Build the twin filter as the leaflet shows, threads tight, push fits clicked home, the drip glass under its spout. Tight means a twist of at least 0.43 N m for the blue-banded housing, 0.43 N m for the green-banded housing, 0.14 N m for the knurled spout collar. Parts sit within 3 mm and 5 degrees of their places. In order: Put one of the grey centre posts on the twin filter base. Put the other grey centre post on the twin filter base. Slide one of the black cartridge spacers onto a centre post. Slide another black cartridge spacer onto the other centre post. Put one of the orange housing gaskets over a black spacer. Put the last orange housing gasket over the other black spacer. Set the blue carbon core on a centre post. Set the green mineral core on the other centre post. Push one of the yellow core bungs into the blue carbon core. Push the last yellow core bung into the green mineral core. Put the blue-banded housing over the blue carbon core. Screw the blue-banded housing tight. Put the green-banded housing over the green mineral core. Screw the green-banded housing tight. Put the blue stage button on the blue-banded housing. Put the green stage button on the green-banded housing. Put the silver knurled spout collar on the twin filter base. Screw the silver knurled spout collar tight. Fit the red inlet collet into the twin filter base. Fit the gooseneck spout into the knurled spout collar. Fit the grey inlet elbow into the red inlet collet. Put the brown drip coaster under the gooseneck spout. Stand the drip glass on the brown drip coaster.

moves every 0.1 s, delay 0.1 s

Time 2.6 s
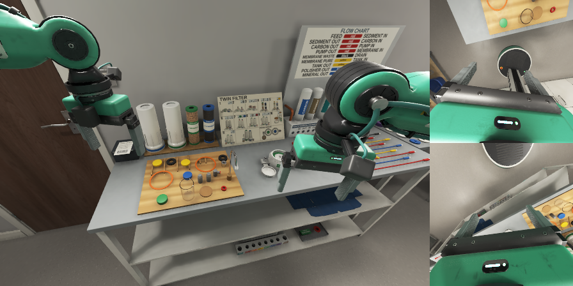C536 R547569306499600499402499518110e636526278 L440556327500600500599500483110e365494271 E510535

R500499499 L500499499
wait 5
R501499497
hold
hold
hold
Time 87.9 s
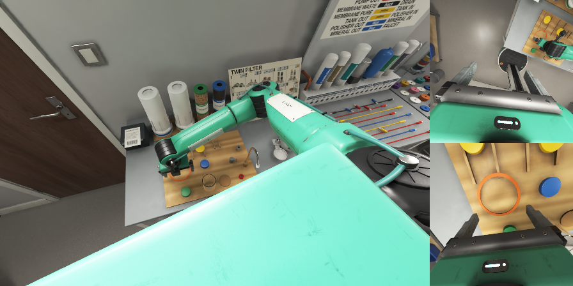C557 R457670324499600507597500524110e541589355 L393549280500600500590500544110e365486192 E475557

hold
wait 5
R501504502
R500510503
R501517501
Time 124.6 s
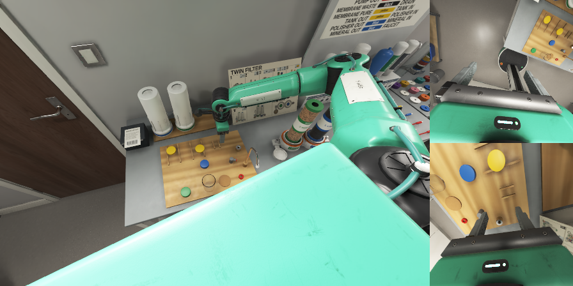C557 R503653364501600499484501599064e591566355 L393549280500600500590500544110e364487192 E475557

R449524492501496500500
R459520494500497500500
R470515496500498501500
R483512498500498501500
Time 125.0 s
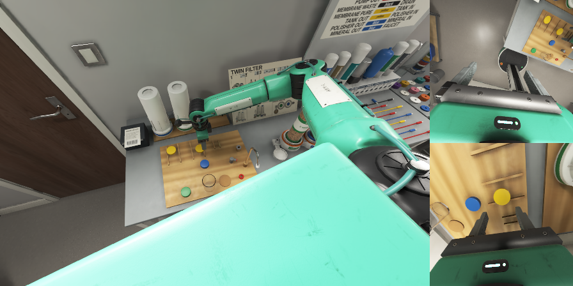C557 R481664360501600499478501598064e570574360 L393549280500600500590500544110e365487191 E475557

R492510499
R498507499
R500505499
hold
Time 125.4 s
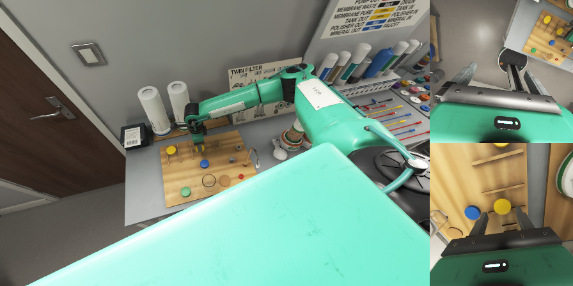C557 R477668360500600499477501597064e564577360 L393549280500600500590500544110e365487191 E475557

R501501500
hold
hold
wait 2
R502499499
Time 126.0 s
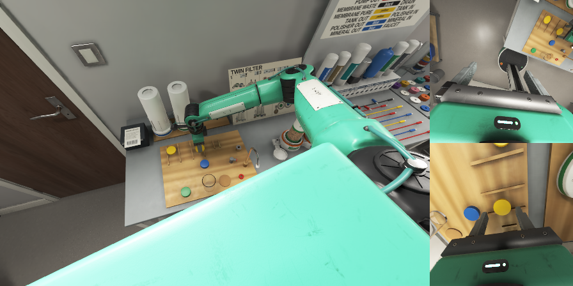C557 R477669360500600499477501597064e564578360 L393549280500600500590500544110e365487191 E475557

R503500500
hold
hold
R501499499
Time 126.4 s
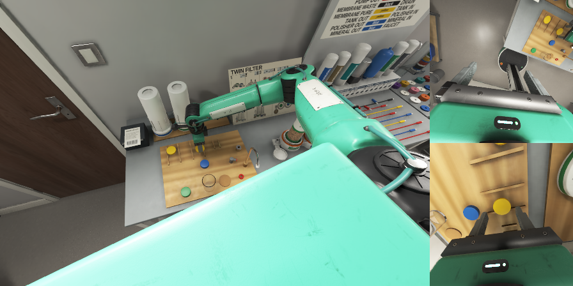C557 R477669360500600499477501597064e564578360 L393549280500600500590500544110e365487191 E475557

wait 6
R501503500
R501508500
R501515500
R501518501
